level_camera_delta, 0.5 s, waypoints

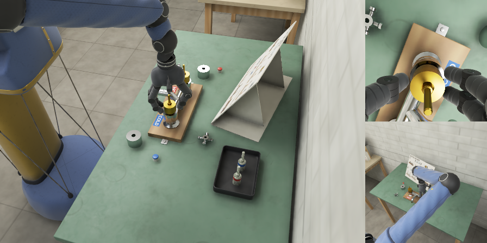R -72 781 835, 0 100 0, -100 0 -6, 47, tips 0 -36 177, 15 34 178, -15 34 178. Base. Camera 894, -3 72 69, 100 3 0

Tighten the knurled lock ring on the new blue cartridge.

R499499503500386499499t500500500i500500500m500500500 B500501500
